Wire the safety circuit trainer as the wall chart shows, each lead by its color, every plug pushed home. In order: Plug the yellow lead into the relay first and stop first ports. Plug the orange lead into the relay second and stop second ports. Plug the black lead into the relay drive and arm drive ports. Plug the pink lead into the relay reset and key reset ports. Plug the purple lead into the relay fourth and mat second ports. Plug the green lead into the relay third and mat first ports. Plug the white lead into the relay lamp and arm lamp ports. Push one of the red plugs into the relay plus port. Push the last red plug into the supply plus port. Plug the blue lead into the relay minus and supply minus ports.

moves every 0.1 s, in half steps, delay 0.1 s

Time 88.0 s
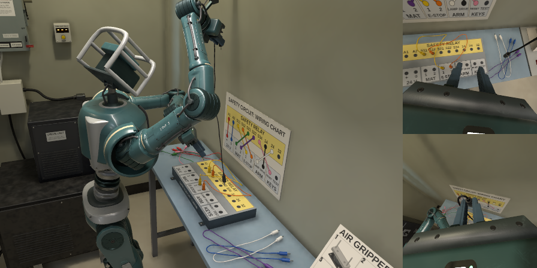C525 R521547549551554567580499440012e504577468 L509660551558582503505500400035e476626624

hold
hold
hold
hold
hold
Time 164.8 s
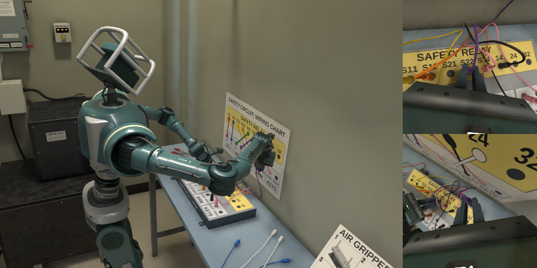C525 R570678552515585551593506464012e522633461 L533715579558582503505500400012e461655640

L500526500
hold
hold
L500510500502502502514
L500502500502502502509
L500498500500500500500
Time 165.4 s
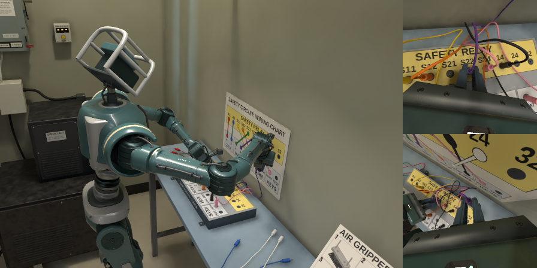C525 R570678552515585551593506464012e522633461 L533716579558582503505500400014e461656640

hold
hold
hold
hold
hold
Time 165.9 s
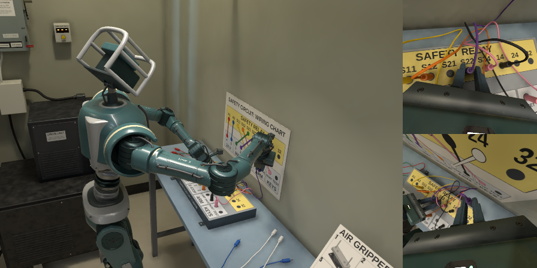C525 R570678552515585551593506464012e522633461 L533716579558582503505500400021e461656640

hold
R493502515 L494494501
R486506534500502500500 L488486500e499488508
R473512560500506498500 L482470499498500502500e498480514
R464514579503508496500 L476454498495500503500e497476516
R458516592503508496500 L476432498493500505500e494468523
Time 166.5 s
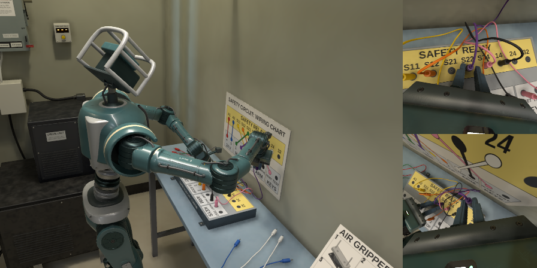C525 R567680559516585551592506462012e523634465 L531713579557582502505500400021e461653642

R457516596503508496500 L480416499490500508500e494460525
R454518600505508497500 L481410505486500510500e489452531
R455518598505510497500 L477412514484500509500
R452516591503510496500 L466426535486502512500
R444514580503508496500 L454444553486502512500
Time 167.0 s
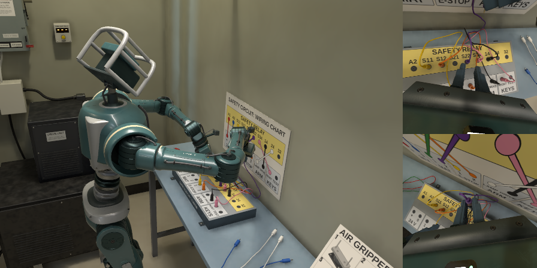C525 R556685585523583552589504454012e526636483 L524691580552585494505490401021e458643649

R428512553503508496500 L447460570484500511500
R415506524503508496500 L442468577484500511500
R402500501505508497500 L439470581484502511500
R395498488505508497500 L439470581486502512500
R392498481502510498500e499506508 L439472583486500512500e396476537
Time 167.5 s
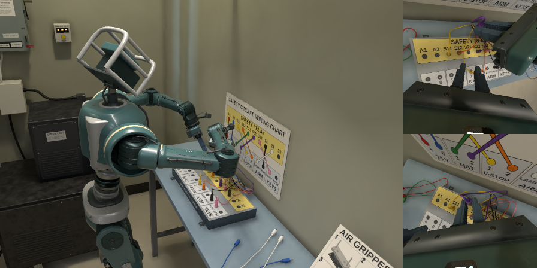C525 R535687597530580552585502448012e526638494 L510679599542589481506476403021e436637665

R392500481502510498500e499502518 L439472581484500511500
R395500484503508496500e495510532 L441470581484500511500
R399506485500508498500e494518537 L441470583486500512500
R421520486500508498500 L441470583486502512500
R445540491503508496500 L439472581484502511500
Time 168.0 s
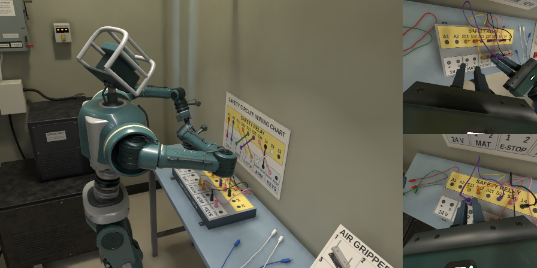C525 R507687592537578551581501441012e525641499 L494671621533589468508464407021e409632672

R472560495503508496500 L439472581484500511500
R490572498502508498500 L441470581486500512500
R502576502502508498500e485544506 L444472580488500510500
R506568503502506498500e487532506 L447476570488502510500
R510550504502504498500 L460482554490502508500
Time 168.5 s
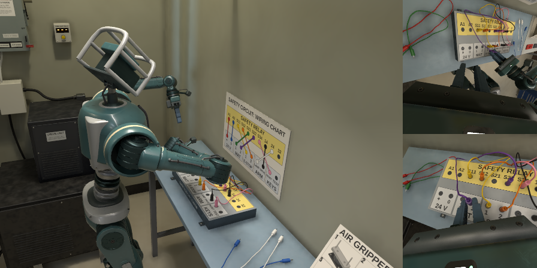C525 R499702591543576550576500435012e521653504 L478663643524586456511452413021e390629670

R515534505 L474486536493500505500
R515518505500502500500 L489494518
R511508504 L497500506500500502500
R506502503
hold
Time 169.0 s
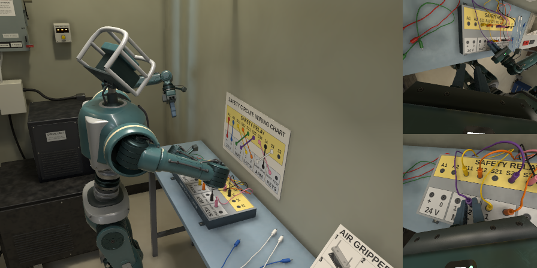C525 R502711592544575549574500433012e520657504 L472660651521585451513448416021e387628670

hold
R500504500
R498510498
R498514498
R500514500
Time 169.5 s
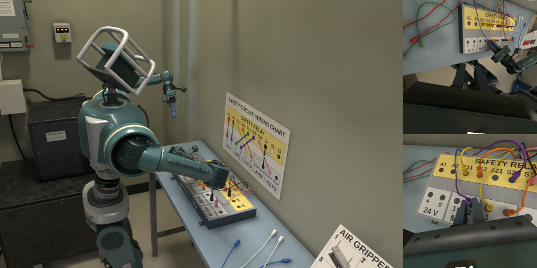C525 R502712592544575549574500433012e520657504 L472660651520585451513448416021e387628670

R500514500
R500516500
R500518500
R500522500 L500500500
R500522498
